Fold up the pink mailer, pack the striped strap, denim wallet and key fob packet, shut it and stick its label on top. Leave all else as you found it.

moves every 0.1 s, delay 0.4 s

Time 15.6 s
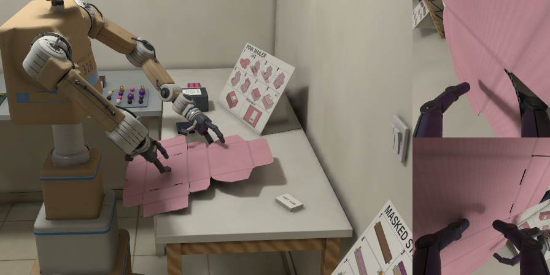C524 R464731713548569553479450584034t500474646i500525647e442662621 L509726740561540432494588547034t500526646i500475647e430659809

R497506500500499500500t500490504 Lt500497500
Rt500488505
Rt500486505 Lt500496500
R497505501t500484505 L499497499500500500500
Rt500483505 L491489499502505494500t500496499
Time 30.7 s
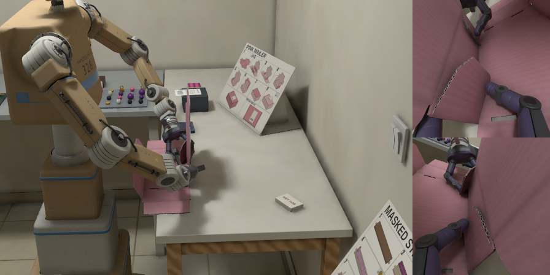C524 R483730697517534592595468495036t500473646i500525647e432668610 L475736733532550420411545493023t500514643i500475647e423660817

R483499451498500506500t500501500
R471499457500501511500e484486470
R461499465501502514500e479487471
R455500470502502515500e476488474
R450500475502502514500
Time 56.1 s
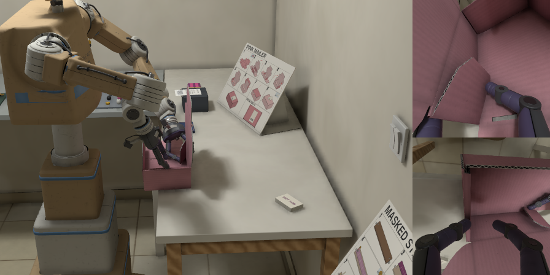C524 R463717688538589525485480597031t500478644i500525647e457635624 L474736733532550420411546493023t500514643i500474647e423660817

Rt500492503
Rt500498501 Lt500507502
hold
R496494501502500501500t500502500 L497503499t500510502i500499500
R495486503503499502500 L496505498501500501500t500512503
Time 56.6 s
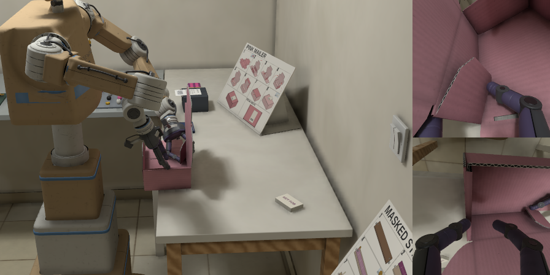C524 R464718688538589524485481597036t500472647i500525647e457635625 L475736733532550419411546493025t500517644i500475647e423659817

R493484511504499505500t500503499 L496506498t500514503
R492490522503498510500 Lt500516504
R493496532502498513500 Lt500518504
R493499534501498513500 Lt500520505
R493499527501498511500 Lt500521505
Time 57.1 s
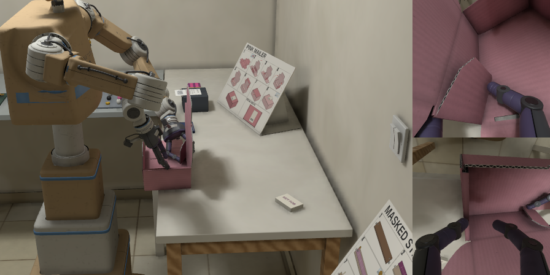C524 R462714689536589527485478596035t500473647i500525647e458632624 L475736733532550420412546493025t500517643i500475647e423659817

R495499513501499506500 Lt500523505
Lt500524505
Lt500525505
L495507498501500502500t500526505
Lt500527504
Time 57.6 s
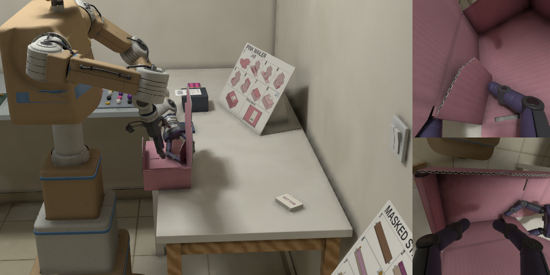C524 R458713703517594530487473595034t500475646i500525647e459632633 L475736733532550420412546493027t500518643i500475647e423659817

Lt500528504
R500508503503500500500 Lt500529504
R501524510507499502500e494521491 Lt500529504
R501537515510499503500e489532489 Lt500529504
R501540516511499502500e486535489 Lt500530504
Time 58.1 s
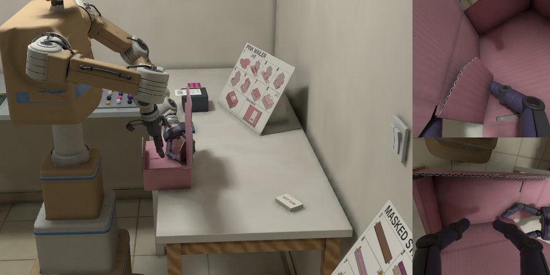C524 R458713703517594530487472595034t500475646i500525647e459632632 L476735733532550420411546493029t500520644i500475647e424659817

R500535512510499501500e487530492
R500527506
R500518501503499500500 Lt500530504
R499515499
R499511499 L493504499501499503500
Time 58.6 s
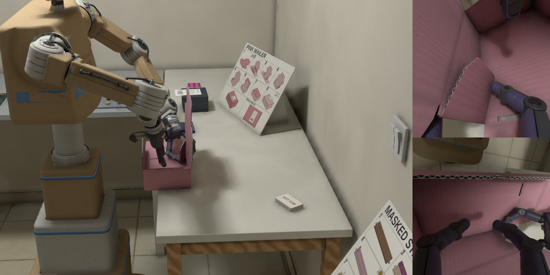C524 R459728710513590542487460591034t500475646i500525647e454646629 L476735733532550420411546493031t500522644i500475647e424659817

Rt500495502 L492497501500498506500
Rt500492503 L496495510498498514500
Rt500489504 L504498520495499523500t500522501
Rt500487505 L506501534493496525500t500511500
Rt500486505 L500499547490489521500t500498500
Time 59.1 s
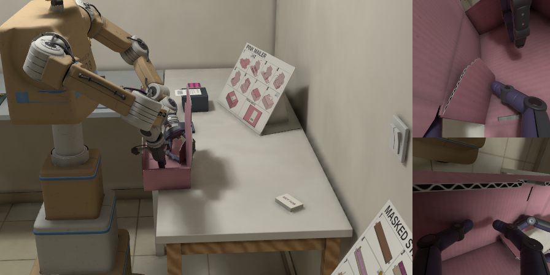C524 R459735711512588545486457589027t500482643i500525647e452649629 L475734733532550420411544492036t500527646i500475647e423658818

Rt500485505 L486496553490485515500t500482499
Rt500483506 L471494550491486509500t500479499e463494533
Rt500482506 L459493539494491504500t500482498
Rt500482506 L450494525496498501500
R498508500t500481505 L443495513497502500500t500496499
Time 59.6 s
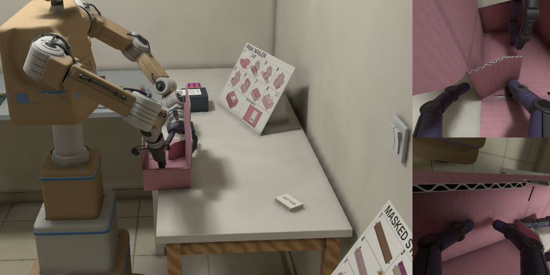C524 R459735711512588545486457589027t500481643i500525647e452649629 L475733748523549416403510479056t500547648i500475647e419656825

Rt500481505 L441495506498504500500
Rt500480505 L441494501498503501500
Rt500479505 L441494498
Rt500478504 L446495491499500502500
Rt500477504 L456497481499500502500e489499503
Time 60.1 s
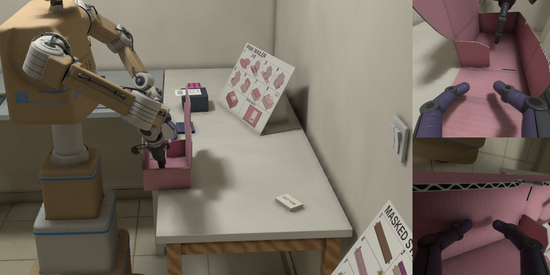C524 R459735711512588545486457589029t500479645i500525647e452649629 L451731763528544414404503470035t500526646i500475647e401650838

L481501477
Rt500477504 L510504480
L530504483
L536502482
L529500476
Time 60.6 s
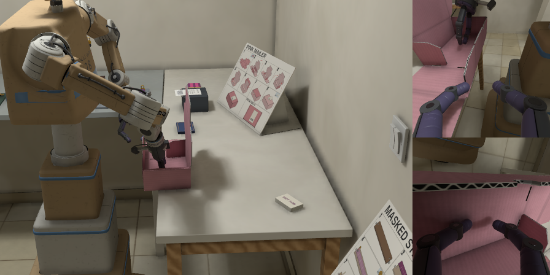C524 R459734711512588545486457589031t500478645i500525647e452649629 L425729758525543413404500472035t500526646i500475647e393648841

L519499468
L507500462499500500500
L499501459496500499500
L493502459495500499500i500501500
L490501461496500499500e504519481
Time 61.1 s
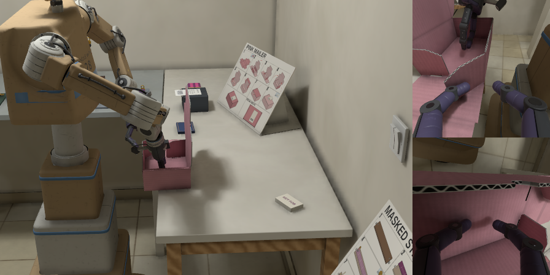C524 R459734711512588545486457589031t500477645i500525647e452649629 L439731748525542413404500472034t500526646i500475647e401655835

L490500468498500499500e504514485
R498509498501500500500t500477504 L495499483
L498499495i500502500
hold
hold
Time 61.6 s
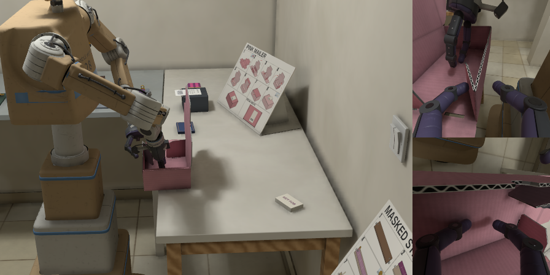C524 R459734711512588545486457589031t500477645i500525647e452649629 L438732728526536410404499472035t500526646i500474647e404665826

Li500503499
hold
L498500500i500504499
hold
Li500504499
L499499500i500505499
hold
L500499503t500505500i500500499
L508498517503500501500i500499499
L515498533505500501500
L509498546505499501500i500498499
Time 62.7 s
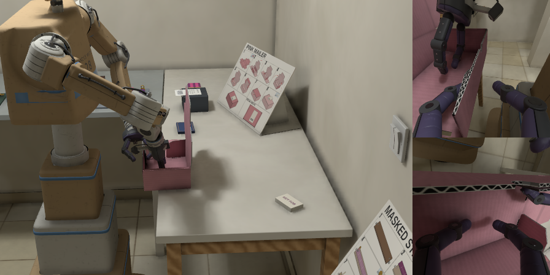C524 R459734711513588545486456589032t500477645i500525647e452649629 L437732726526536410404500472036t500526646i500474647e404665825

L496499553504497501500i500498500
L478499551503493500500
L466499544502489499500i500498501
L459502541502485499500e465485516
L461506540502482499500
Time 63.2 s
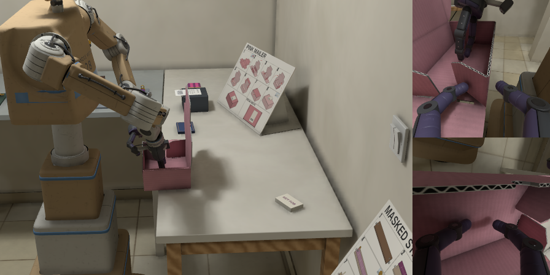C524 R459734711513588545486456589032t500477645i500525647e452649629 L440732744527543414405500470042t500530646i500472646e401657834

L475515542501480500500
L490523542500480501500
L505526530499485501500
L514524516499490501500
L522515498
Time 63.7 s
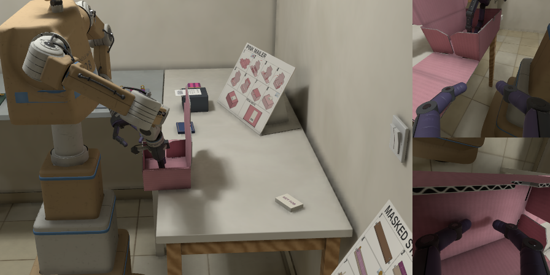C524 R459734712513588545486456589032t500477645i500525647e452649629 L423735766548546425416501446044t500531646i500470647e384650841

L522505488
L514500489501499500500
L505499495
hold
hold
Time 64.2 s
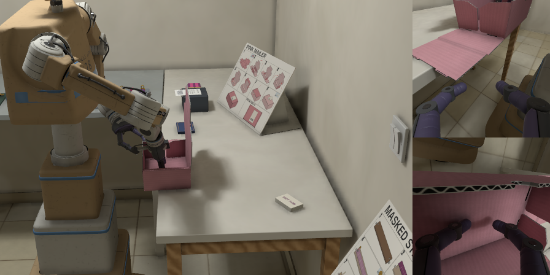C524 R459734712513588545486456589032t500477645i500525647e452649629 L431744773558545432424499435044t500531646i500470647e383658836

L501481499506508492500
L503464498512516485500
L505460496516520481500
L506467493516521480500
L508473490515521480500
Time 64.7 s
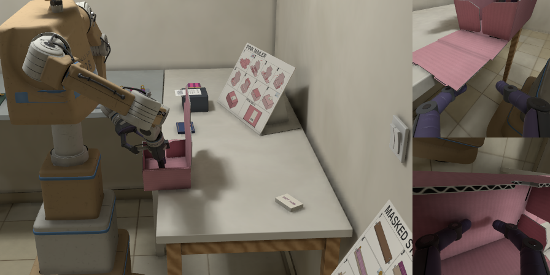C524 R459734712513588545486456589032t500477645i500525647e452649629 L432742772558546432423504437044t500531646i500470647e384657837

L510476489515521480500
L511478487515521480500
L513480485515521480500
L515481483515521480500
L516484483515521481500e516493500
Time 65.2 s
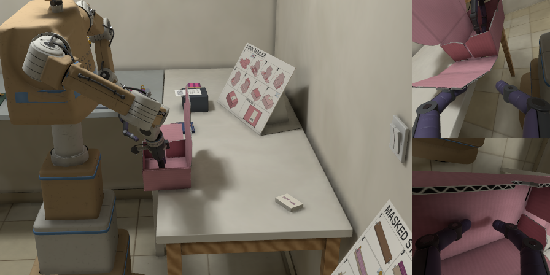C524 R459734712513588545486456589032t500477645i500525647e452649629 L436726768548548427415546474044t500531646i500470647e387643844

L517486483515521481500
L518488483514522481500i500498500
L518490484514522481500
L519492485513522480500
L518494486512521480500
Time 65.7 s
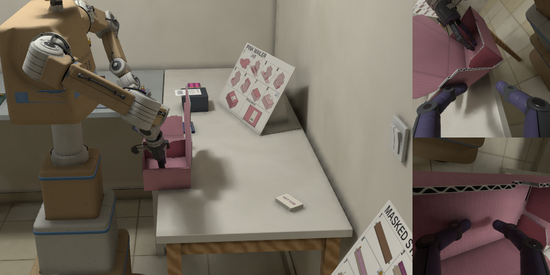C524 R459734712513588545486456589032t500477645i500525647e452649629 L443718761538553424435574518043t500531646i500471646e394639844

L519495486511522480500
L519496482510521481500i500498501
L517497478509517484500
L513500473510510490500i500497501
Rt500478504 L508503471511503496500
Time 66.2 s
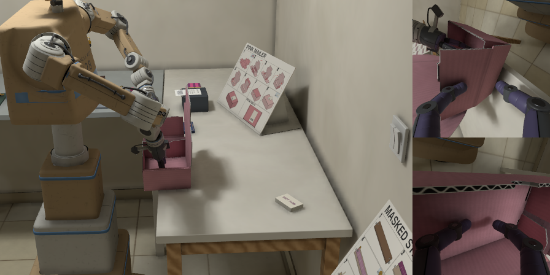C524 R459734712513588545486456589032t500477645i500525647e452649629 L453715754528558424478581554043t500531646i500471646e404640841

L504507472518498499500i500498500e533505478
Rt500478505 L500510477525496501500e542502470
L499512484530495501500e551498458
L498514490532495500500
L498517493533495499500
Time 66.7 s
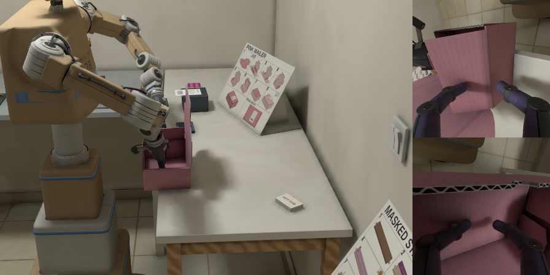C524 R459734712513588545486457589032t500477645i500525647e452649629 L459717742526569432500570571043t500531646i500471646e417643833

Rt500478504 L499517495532494499500t500497499i500504499
L500511498521495499500t500494499i500510499
L500504500510497499500
Rt500477504 Li500508499
Lt500495499i500508498
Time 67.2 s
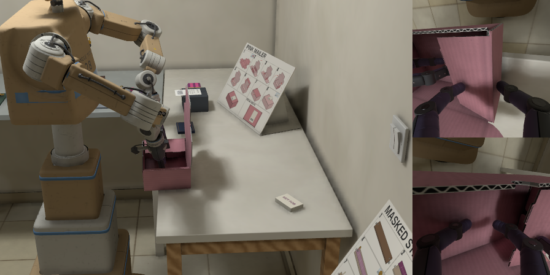C524 R459734711513588545486456589031t500477645i500525647e452649629 L459725738529593478493525597046t500531646i500468646e443643805

Lt500495499i500508498
L499500500
Lt500497500i500505500
Lt500498500i500504500
Rt500477503 L499504499t500495499i500507499
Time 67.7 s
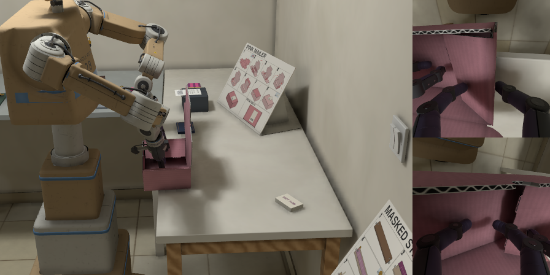C524 R459734711513588545486456589031t500477645i500525647e452649629 L459726738531594486491517598039t500528645i500472646e446642798

L499510498502500500500
L499514498505500500500t500494499i500507499
Rt500477504 L499515498511499501500t500494499e507503467
L499512498514498501500t500493498i500505499e510497456
L499509499514498501500t500491498i500507499e509492454
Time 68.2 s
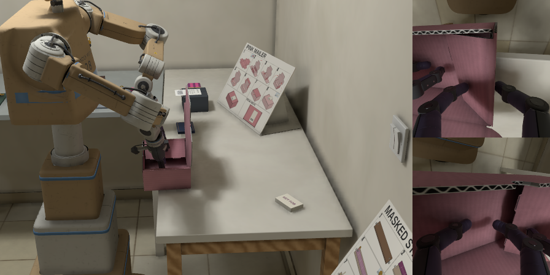C524 R459734711513588545486456589031t500477645i500525647e452649629 L459727738531594488491516598035t500527645i500475646e446643797

L499506500511498501500t500490498i500507499e506492463
L499504501508498501500t500490498i500507499e503494473
Lt500489498i500507499e502495483
L498502500502499500500t500489497i500508498e502495491
L498501501500500500500t500488497i500510497e502494496
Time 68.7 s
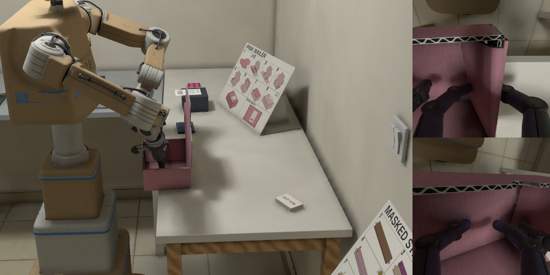C524 R459734712513588546486456589032t500477644i500525647e452649629 L459732739529595507489496599025t500523645i500482644e449642779

L498501502499500500500t500488496i500512496e502494501
L498501502498500500500t500487496i500514496e501497505
L498500503497500500500i500515495e501497509
Rt500477505 L498500503496500500500t500486495i500517494
L498499503496500500500t500485495i500520493
